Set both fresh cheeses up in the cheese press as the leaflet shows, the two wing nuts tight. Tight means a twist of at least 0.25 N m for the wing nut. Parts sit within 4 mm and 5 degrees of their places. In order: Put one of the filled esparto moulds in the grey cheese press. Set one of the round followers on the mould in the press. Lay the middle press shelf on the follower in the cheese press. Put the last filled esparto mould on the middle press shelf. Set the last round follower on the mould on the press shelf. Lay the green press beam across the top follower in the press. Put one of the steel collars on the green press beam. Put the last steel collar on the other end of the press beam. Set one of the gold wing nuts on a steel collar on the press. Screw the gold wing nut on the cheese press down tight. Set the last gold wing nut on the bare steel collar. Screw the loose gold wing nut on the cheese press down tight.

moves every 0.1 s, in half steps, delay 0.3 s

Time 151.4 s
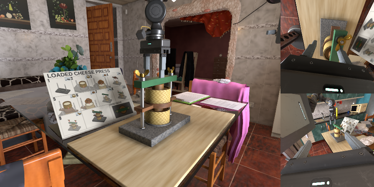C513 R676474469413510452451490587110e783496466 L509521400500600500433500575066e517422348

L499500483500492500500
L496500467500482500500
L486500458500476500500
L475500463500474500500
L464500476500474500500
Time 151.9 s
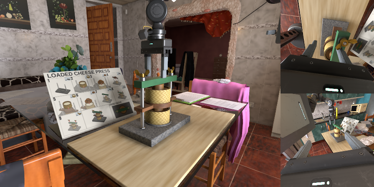C513 R676474469413510452451490587110e783496466 L509521397500600500429500571066e519420346

L460500493501474502500
L462500514501476502500
L471500530500476500500
L485500546500476500500
L500502555500474500500
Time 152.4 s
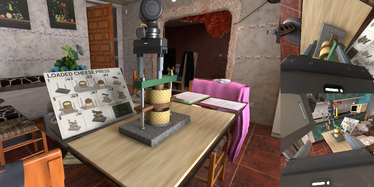C513 R676474468413510452451490587110e783496466 L502521393500600500416500554065e520420344

L516502556500476500500
L529502553501476502500
L540500542501478502500
L546500526500478500500
L543500503502476499500
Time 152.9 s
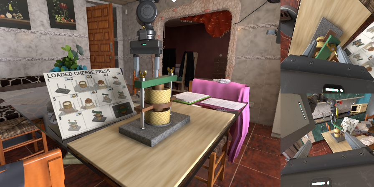C513 R676474468413511452451490587110e783496466 L502522404500600500406500535066e515425351

L537500484502476499500
L525500467502476499500
L512500458499476498500e515486469
L495498459499476498500e515490465
L481498460499476498500e515488474
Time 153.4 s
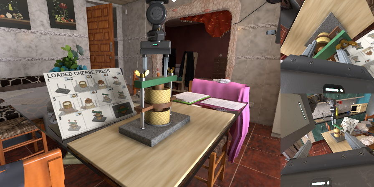C513 R676474469413510452451490587110e783496466 L511522405499600500401499515066e515424351

L467500475500476500500e509494485
L461502491500476500500
L461500515500474500500
L463500531498474501500
L470500548498476501500
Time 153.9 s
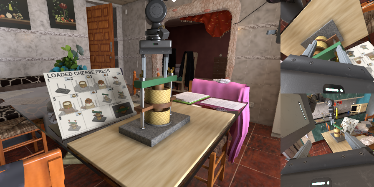C513 R676474468413510452451490587110e783496466 L507522398500600501400500495065e518423346

L483502555500476500500
L499502559503476501500
L507500547501478502500e486514532
L492498501e501486506
L468496455500494500500
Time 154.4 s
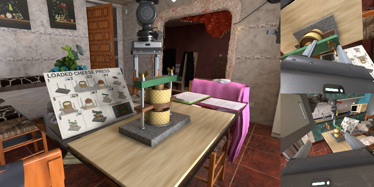C513 R676474468413510452451490587110e783496466 L501522408500600500404500473066e513428354

L469496448
L483496470
L498500494
hold
hold
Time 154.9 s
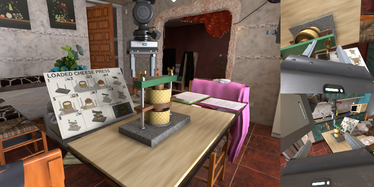C513 R676474468413510452451490587110e783495466 L497521403500600500405500467066e515424352

hold
L501498497500500500460
L501500497500500500460
L499500498500500500460
L500500500500500500460
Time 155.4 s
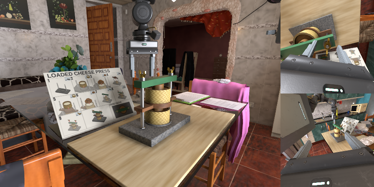C513 R676474468413510452451490587110e783495466 L497521404500600500405500467066e515424352

L500500500500500500460
L500500500500500500466
hold
hold
L500500500500508500500
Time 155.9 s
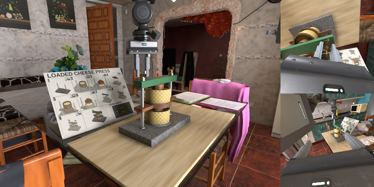C513 R676474469413510452451490587110e783495466 L497522404500600500405500467021e515424352

L500500500500540500500
L500500500500576500500
L500500500500600500500
L500500500500606500500
L500500500500604500500
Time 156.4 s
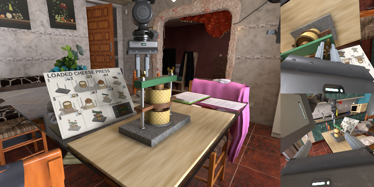C513 R676474468413510452451490587110e783495466 L497522404500600500400500492021e515423353

L500498500500604500500
L500498500500604500500
L500498500500606500500e501494502
L500498500501608502500
L500498500501602502500
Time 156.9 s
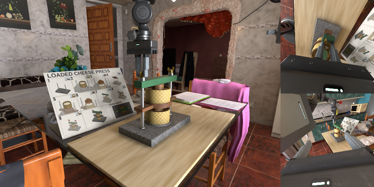C513 R676474468413510452451490587110e783495466 L497522404500600500431500572020e515420354

L500500500500566500500
L500500500500530500500
hold
hold
L500500500500504500523
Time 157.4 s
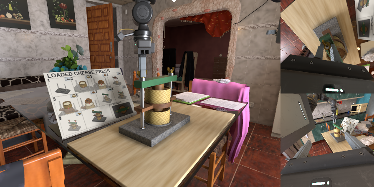C513 R676474469413510452451490587110e783495466 L497522404500600500488500599021e515419355

hold
hold
hold
hold
L500498500500502500500
hold
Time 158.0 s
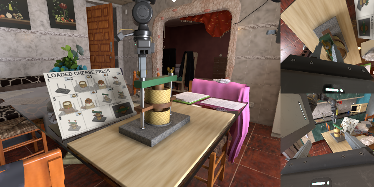C513 R676474468413510452451490587110e783495466 L497522404500600500489500599044e515419355

hold
hold
L502482499
L504462498
L512442497
L524434494
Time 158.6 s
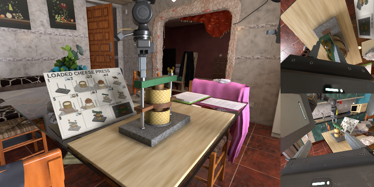C513 R676474468413510452451490587110e783495466 L497521404500600500490500599044e515418355

L540434491
L548442490
L548456490
L540470491
L524484496
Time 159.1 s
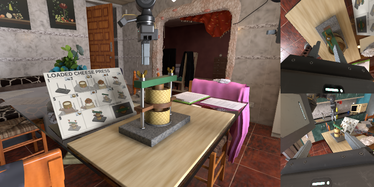C513 R676474468413510452451490587110e783495466 L503507403500600500490500599044e521409349

L510494498
hold
hold
hold
hold
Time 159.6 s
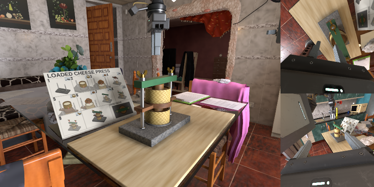C513 R676474468413510452451490587110e783495466 L510501401500600500490500599044e524406347

hold
hold
hold
hold
hold
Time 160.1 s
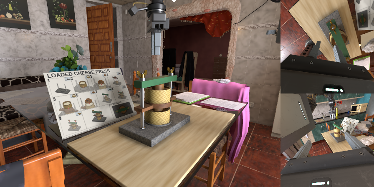C513 R676474468413510452451490587110e783495466 L510501401500600500490500599044e524406347

hold
hold
hold
hold
hold
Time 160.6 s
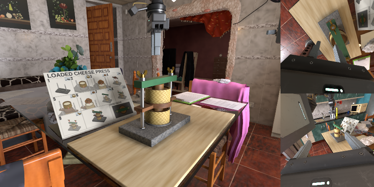C513 R676474468413510452451490587110e783495466 L509501402500600500490500599044e524406347

done
